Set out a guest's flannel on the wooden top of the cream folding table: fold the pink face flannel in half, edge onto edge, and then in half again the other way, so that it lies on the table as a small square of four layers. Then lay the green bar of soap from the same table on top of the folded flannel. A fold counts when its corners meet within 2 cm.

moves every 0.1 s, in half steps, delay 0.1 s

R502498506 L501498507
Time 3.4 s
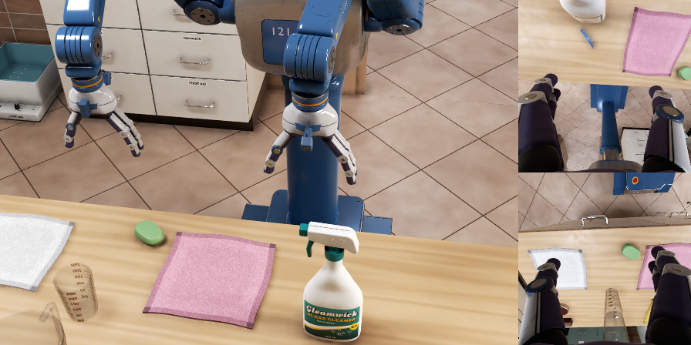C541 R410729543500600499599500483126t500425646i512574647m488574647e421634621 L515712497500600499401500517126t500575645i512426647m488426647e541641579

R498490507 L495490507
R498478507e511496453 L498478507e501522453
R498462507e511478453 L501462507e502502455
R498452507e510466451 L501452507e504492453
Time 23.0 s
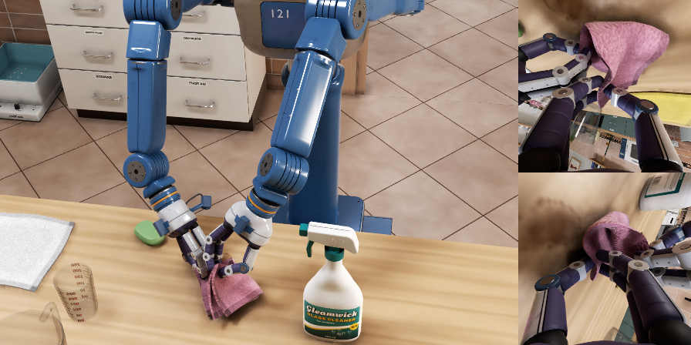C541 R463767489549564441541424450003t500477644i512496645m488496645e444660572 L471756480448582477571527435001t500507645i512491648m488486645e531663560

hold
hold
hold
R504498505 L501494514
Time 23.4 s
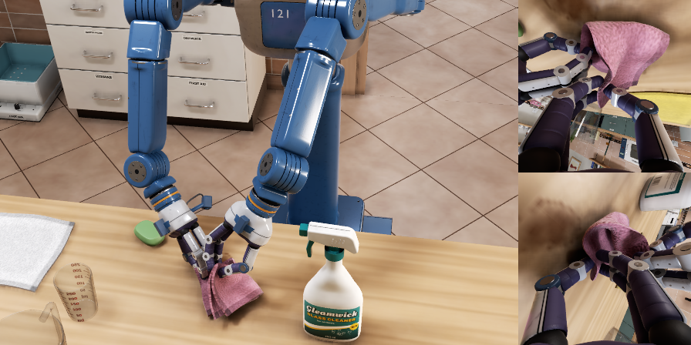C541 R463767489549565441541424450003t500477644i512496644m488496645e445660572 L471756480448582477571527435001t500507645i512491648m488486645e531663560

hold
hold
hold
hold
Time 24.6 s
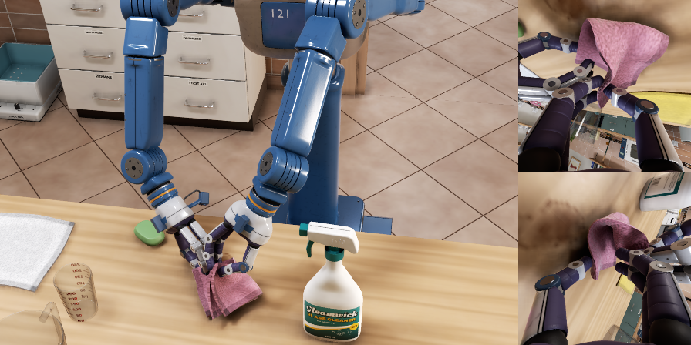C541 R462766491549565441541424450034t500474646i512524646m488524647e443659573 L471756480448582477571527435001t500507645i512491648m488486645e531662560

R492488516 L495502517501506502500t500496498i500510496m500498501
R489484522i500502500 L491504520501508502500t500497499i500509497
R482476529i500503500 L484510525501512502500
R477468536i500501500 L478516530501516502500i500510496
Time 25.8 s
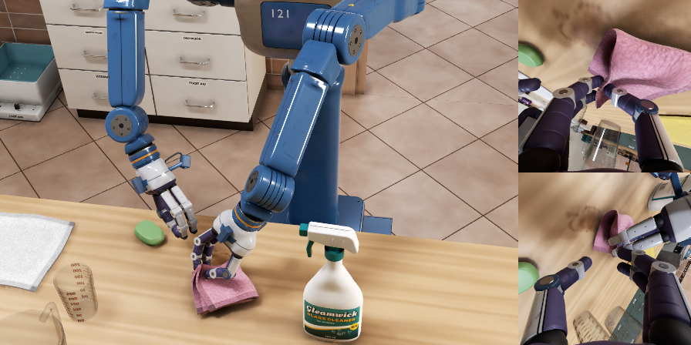C541 R451753505540578452549437440036t500473646i512526646m488526646e436642585 L464766488446584495557532425002t500507645i512491649m488484646e529674558

R496490514507500505500 Li500511495m500502499
L504506525t500493497i500512495
hold
R501500504
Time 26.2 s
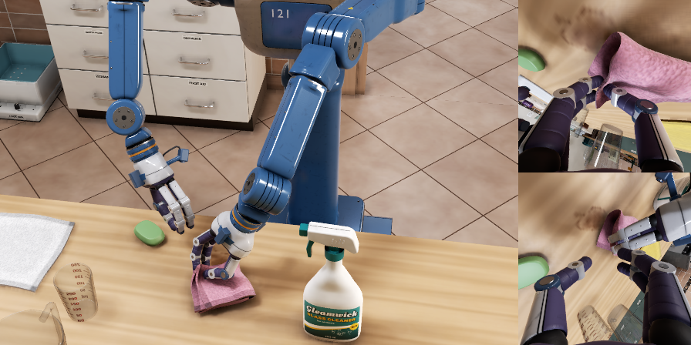C541 R449752506537581455551441437036t500473646i512526646m488526646e437639587 L463768489446584496557533424002t500507645i512491649m488485645e529676557

L505500519i500513495
Rt500499499i500501500m500501500
R495498491t500488499i500512500m500512500 Lt500492497m500502500
R484496470t500488500 Lm500503499
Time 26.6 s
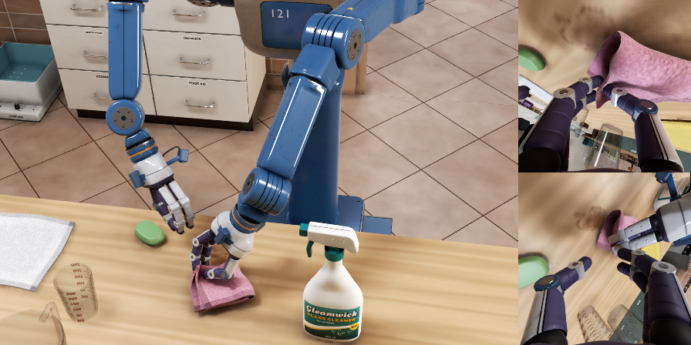C541 R449752506537581455551441437037t500472645i512526646m488526646e437639587 L463768489446584496556533424002t500507645i512491649m488485645e529677557

R470494442 Li500513494
R459494423 Lt500492496i500514494
R461494429 Lt500491496m500503499
R469494445
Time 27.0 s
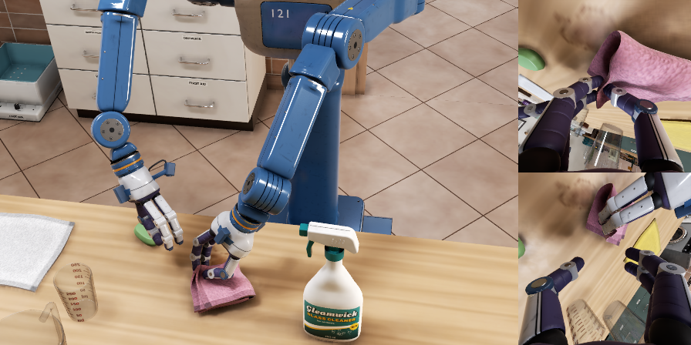C541 R443751493538581455551442437059t500461646i512537646m488537646e436645583 L463767489446584496557533424001t500506645i512491649m488485645e529677557

R482494471
R493496491 Li500515494
Lm500504499
Lt500490496
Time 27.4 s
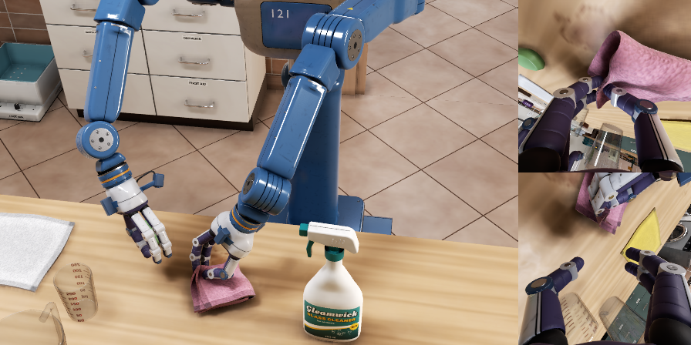C541 R439750487538581455551442437060t500461646i512538646m488538646e435651579 L463767489446584496557533424001t500506645i512491649m488485645e529677557

hold
Lt500490495
Li500516493
R499498506 Lt500489495m500504498
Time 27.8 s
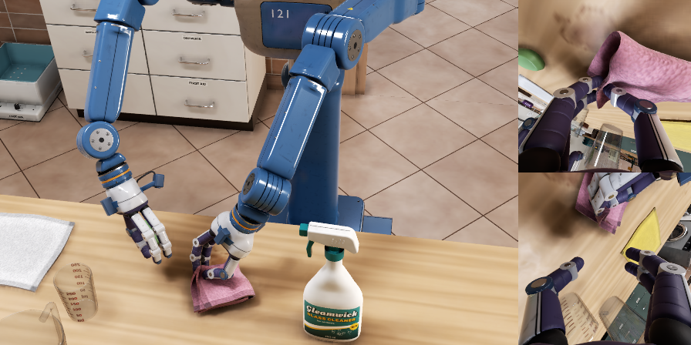C541 R439750487537581455551442437060t500461646i512538646m488538646e435651579 L463768489446584496556533424001t500506645i512491649m488486645e529677557

hold
hold
R501498504 L506502523501502502500m500504499
L504502525501506502500
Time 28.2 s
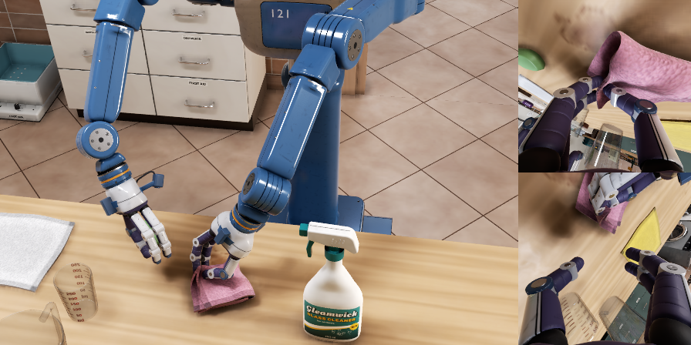C541 R439751487537581455551441437060t500461646i512538646m488538646e435651579 L463768489446584496556533424001t500506645i512491649m488486645e529677557

L503502526500512500500
L501502527500514500500
L501502527500514500500
L502502529500514500500
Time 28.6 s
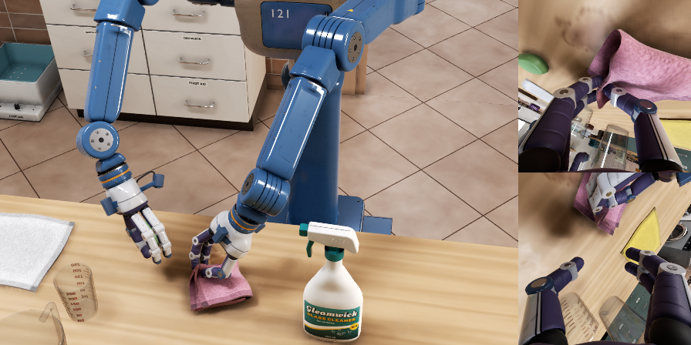C541 R439751487537581455551442437060t500461646i512538646m488538646e435651579 L462767490446584499551532420000t500506645i512491649m488486645e529678557

L505506532500512500500
L506506533500512500500
L506508533500514500500
L506506533500514500500
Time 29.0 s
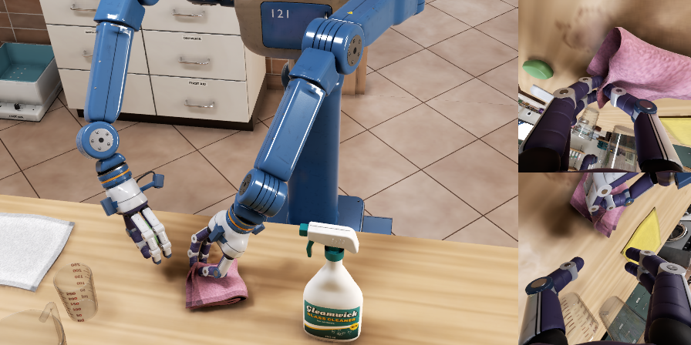C541 R439751487537581455551441437060t500461646i512538646m488538646e435651579 L461767491446584501544530415000t500506645i512491649m488487645e529679557

L509508534500512500500
L509508534500512500500
L509510534500512500500
hold
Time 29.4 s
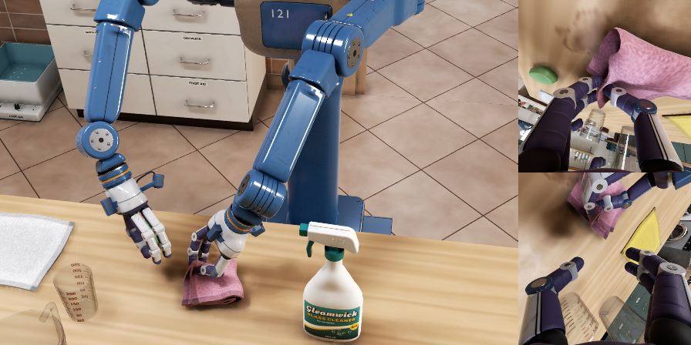C541 R439751486537581455551441437060t500461646i512538646m488538646e435651579 L460767492446584504536527411000t500506645i512491649m488487645e529680557

hold
L511506530
hold
hold
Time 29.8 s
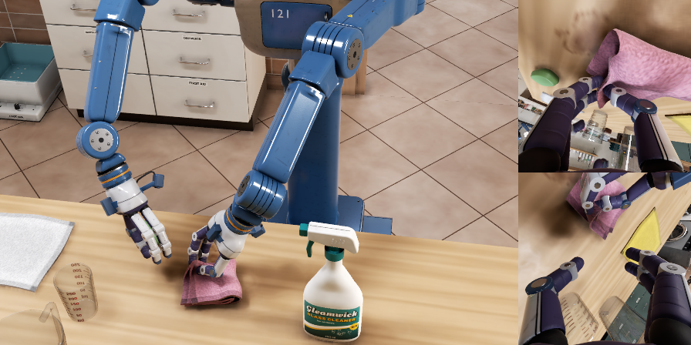C541 R439751486537581455551442437060t500461646i512538646m488538646e435651579 L460768492446584504535527410000t500506645i512491649m488487645e529681557

hold
hold
L512508531
hold
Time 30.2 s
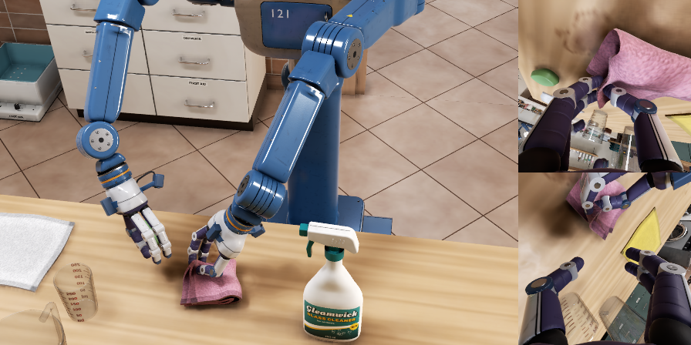C541 R439751486537581455551441437060t500461646i512538646m488538646e435651579 L460768492446584504535527410000t500506645i512491649m488487645e529681557

hold
hold
L511506530504502502500t500492496i500513494m500502499
L511504530504502505500t500505499i500500497m500495500
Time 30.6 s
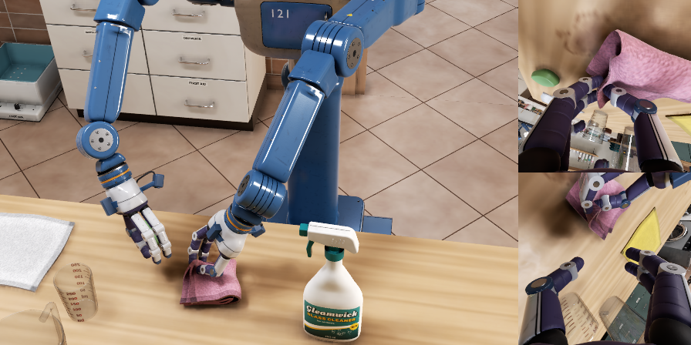C541 R439751487537581455551441437060t500461646i512538646m488538646e435651579 L460768492446584504535527410000t500506645i512491649m488487645e529681557

L509502531504500505500t500518500i500486497m500488501
L509502531504500505500t500523501i500483498m500486502
L506502531503502508500t500523500i500480498m500489501
L507502528503502508500t500517500i500489500
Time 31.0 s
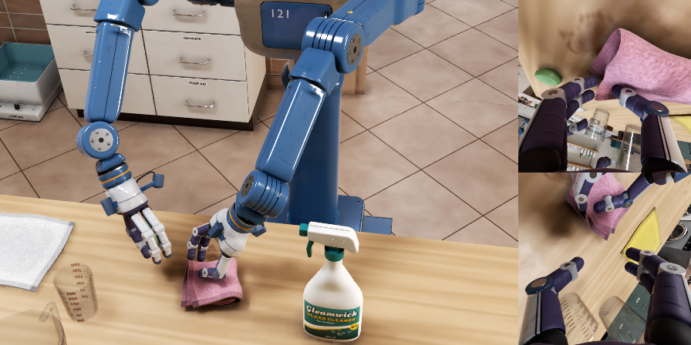C541 R439751487537581455551441437060t500461646i512538646m488538646e435651579 L460767493442582504533528410028t500523645i512479647m488476647e529679557

L506502526503500508500t500509500
L506500526t500505500
L506498526504500505500t500502500
L504496525502502506500t500500501i500501500
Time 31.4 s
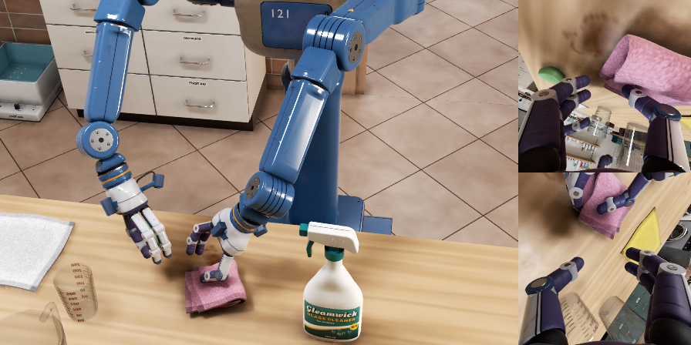C541 R439751486537581455551442437060t500461646i512538646m488538646e435651579 L460767494439579505532530410045t500534645i512471647m488472647e530677557

L505496522502502506500t500498500
L503494520502502506500t500497500
L503490520503500508500t500497500
L503482523502500509500t500496500
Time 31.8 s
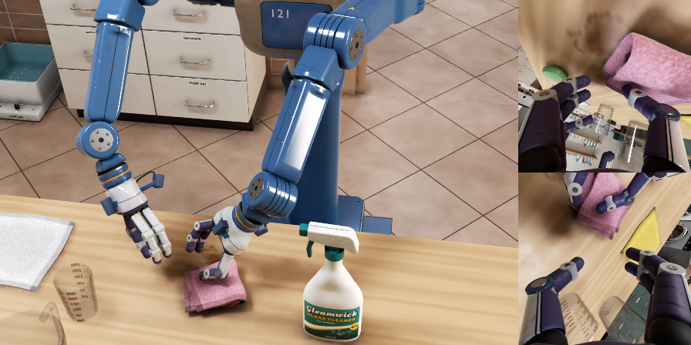C541 R439751486537581455551442437060t500461646i512538646m488538646e435651579 L460766495436577505531532410044t500533645i512472647m488472647e530676557

L506464523503500510500
L507448522503500513500
L518444519506496508500
L528452516508492501500
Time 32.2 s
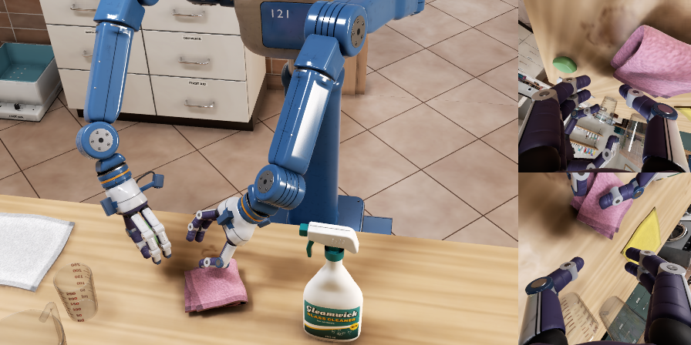C541 R439751486537581455551441437060t500461646i512538646m488538646e435651579 L461759497431572506529536411041t500530645i512472647m488472647e530670558

L539464510511486488500
L548476506514480482500
L554480503514476476500
L553480506516476475500
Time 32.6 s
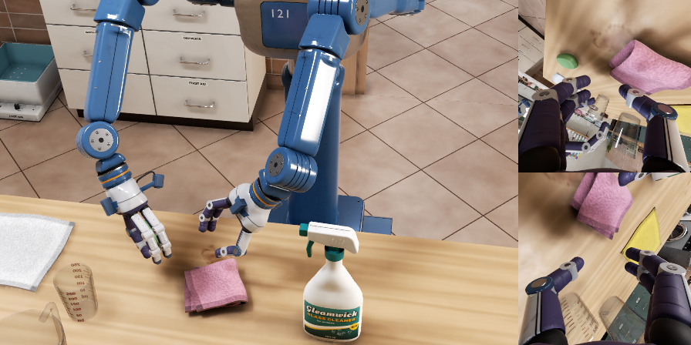C541 R439751486537581455551441437060t500461646i512538646m488538646e435651579 L469753497437577504543539419040t500530645i512472647m488472647e532660560

L556480506516476472500
L555482505514478473500
L554484503514478473500
L554482503514476473500
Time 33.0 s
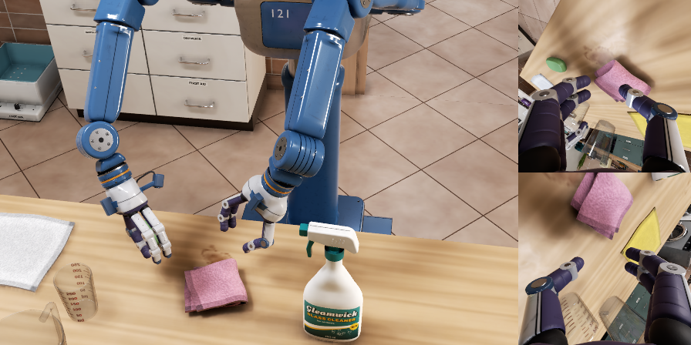C541 R439751487537581455551441437060t500461646i512538646m488538646e435651579 L481750496452588503563537432040t500530645i512472647m488472647e534654563

L554484503514476473500
L557482504514474473500
L562486504510474474500
L565490505504472473500
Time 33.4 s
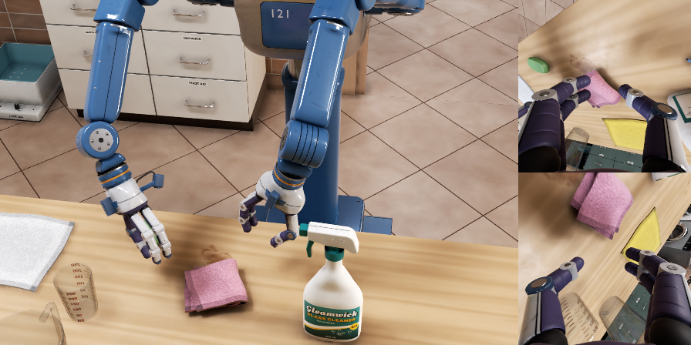C541 R439751486537581455551441437060t500461646i512538646m488538646e435651579 L493748495469595505581529449040t500530645i512472647m488472647e536650563

L568492505502472473500
L571494505500472474500
L569494504500472474500
L565494505500472474500
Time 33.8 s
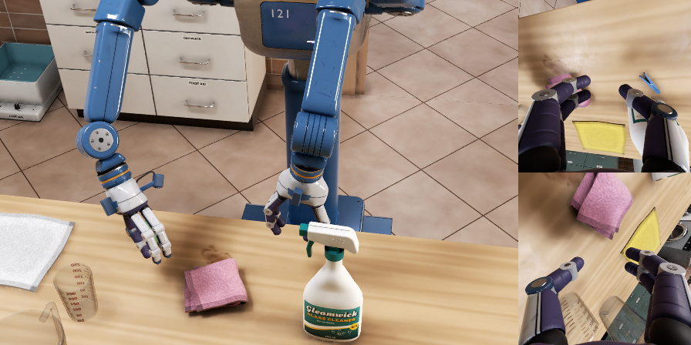C541 R439751487537581455551441437060t500461646i512538646m488538646e435651579 L508747495486599501593514467040t500530645i512472647m488472647e538646565

L549496504499478480500
L534496504499486486500
L517498505500494490500
hold
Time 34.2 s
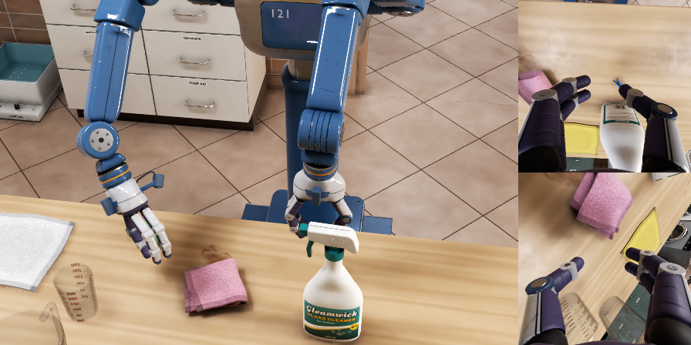C541 R439751486537581455551441437060t500461646i512538646m488538646e435651579 L518746494499600500598501481040t500530645i512472647m488472647e540644566

hold
hold
hold
hold
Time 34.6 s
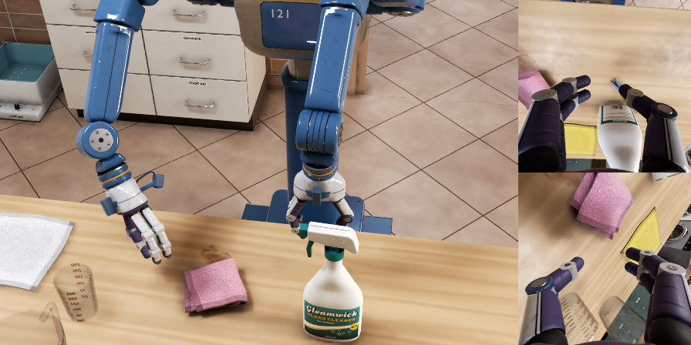C541 R439751486537581455551441437060t500461646i512538646m488538646e435651579 L518746494500600500598500481040t500530645i512472647m488472647e539644566

hold
L497496505
hold
hold
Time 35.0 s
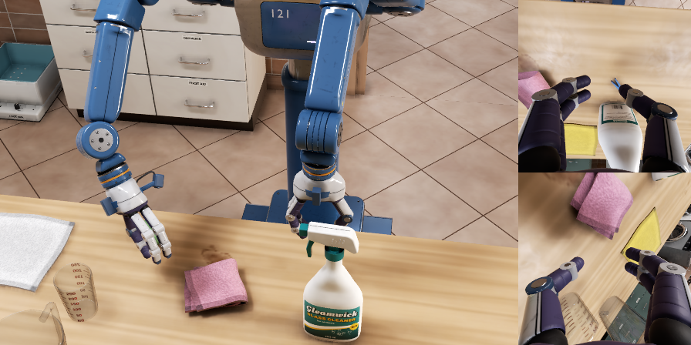C541 R439751486537581455551441437060t500461646i512538646m488538646e435651579 L518746494500600500598500481040t500530645i512472647m488472647e539644566

hold
R508500507504508502500t500505500i500495500m500495500
R516502510507516502500
R526506513511522504500t500505500
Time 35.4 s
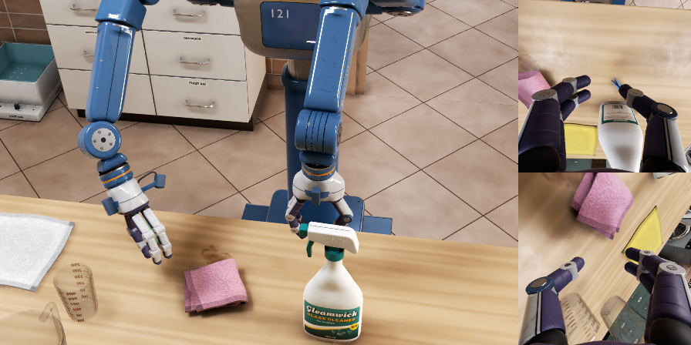C541 R440751487535582455549443434056t500463646i512536646m488536646e435651579 L518746494500600500598500481040t500530645i512472647m488472647e539644566

R532508515515526506500i500499500m500499500
R535510515515528506500t500506499i500496500m500496500
R535510515515530506500t500503499i500498500m500498500
R535508515515530506500t500507499i500495500m500495500
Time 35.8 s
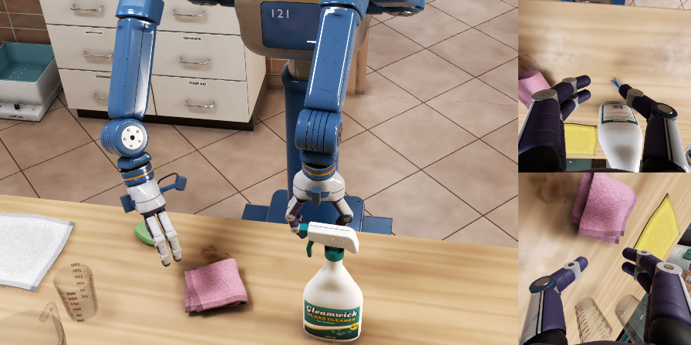C541 R446753489524588458538452421047t500468645i512532647m488532646e444648578 L518746494500600500598500481040t500530645i512472647m488472647e539644566

R535510515517530505500t500498500i500499500m500499500
R535510515517530505500i500501500m500501500
R535512515518530506500i500501500m500501500
R535510515517530505500i500501500m500501500
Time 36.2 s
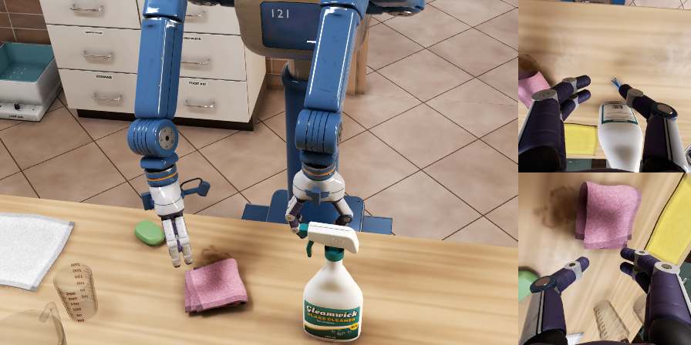C541 R452756491512593465522463409046t500468645i512531647m488531646e454646577 L518746494500600500598500481040t500530645i512472647m488472647e539644566

R535512515517530505500
R532516515515526503500
R530522515512522503500
R526532513508516501500
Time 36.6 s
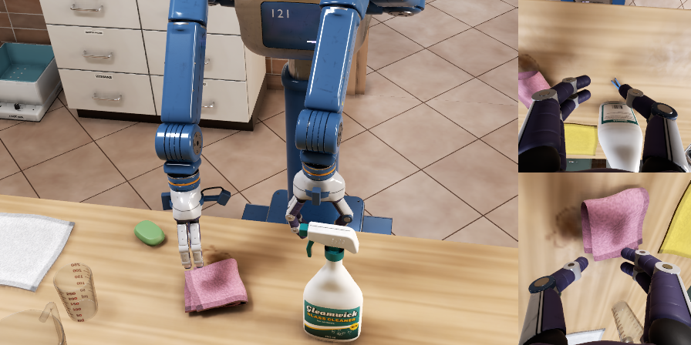C541 R458759493502597475505475403047t500467645i512531647m488531646e464649575 L518746494500600500598500481040t500530645i512472647m488472647e539644566

R523540513506508501500
R518540514
R516536513500502500500
R510520510
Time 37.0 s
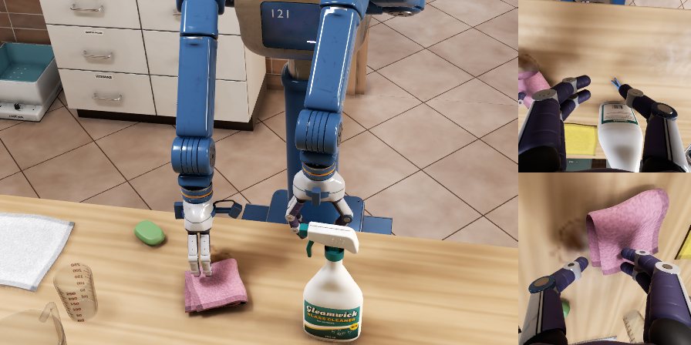C541 R461767495499598478499478402047t500467645i512531647m488531646e468654573 L518746494500600500598500481040t500530645i512472647m488472647e539644566

hold
R504498505499498498500
hold
hold
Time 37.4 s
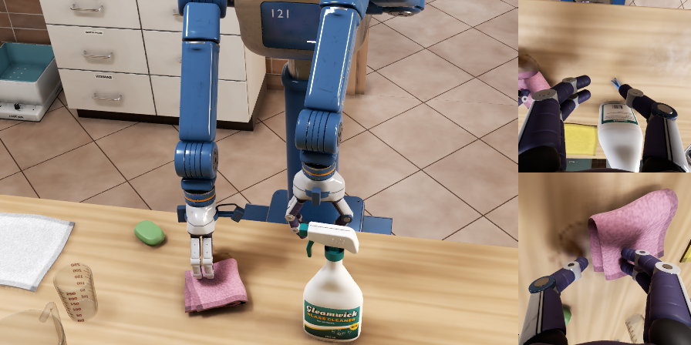C541 R462770495499597478499478403047t500467645i512531647m488531646e468655572 L518746494500600500598500481040t500530645i512472647m488472647e539644566

hold
R504502505
R504506505
R504510505
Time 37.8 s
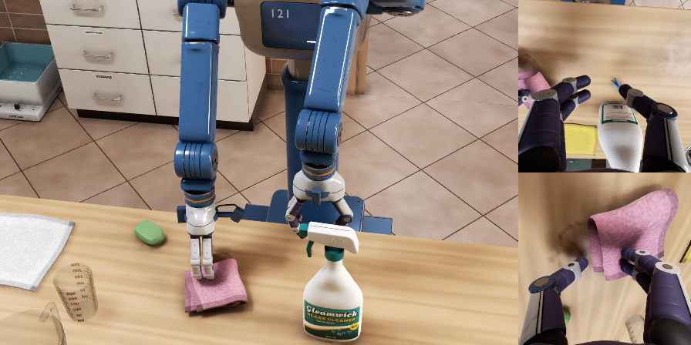C541 R462770495500597478499478403047t500467645i512531647m488531646e468656572 L518746494500600500598500481040t500530645i512472647m488472647e539644566

R504508505
R504506505
hold
hold
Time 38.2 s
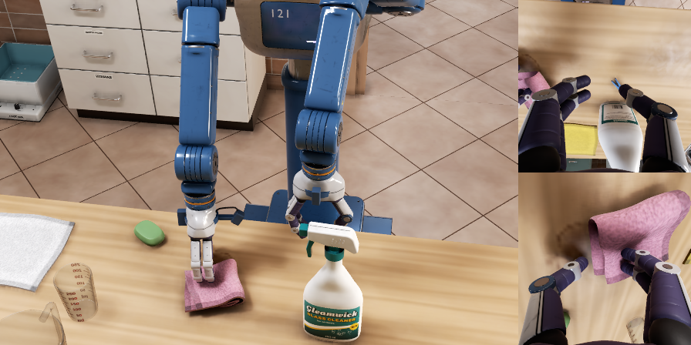C541 R462772495500597478499478403047t500467645i512531646m488531646e468657571 L518746494500600500598500481040t500530645i512472647m488472647e539644566

hold
hold
R503500508t500510500i500490500m500495500
R504500512497500500500 L499498506
